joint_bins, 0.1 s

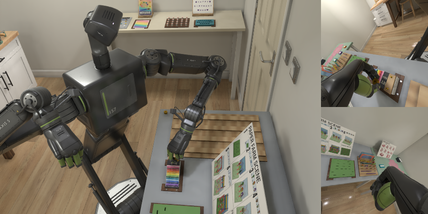R joints 120 86 -69 136 100 -100 51, 302 -308 420, 0 0 -100, 100 0 0, 0, tips 21 44 80, 18 46 124, 6 44 74, -10 40 66, -22 38 60. L joints 66 58 -94 128 76 -44 -22, 297 104 88, 1 0 -100, -2 100 0, 12, tips 15 -32 124, 24 -57 125, 6 -61 125, -11 -43 56, -22 -42 51. Torso joints 469. Base. Camera 914 -488 1069, -59 51 -63, 69 72 -7

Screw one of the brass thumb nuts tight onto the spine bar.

128 128 128 128 128 128 128 0 128 128 128 128 128 128 128 128 128 128 128 128 128 128 128 124 132 127 137 117 128 136 0 128 128 128 128 128 128 128 128 128 128 128 128 128 128 128 128 128 128 128
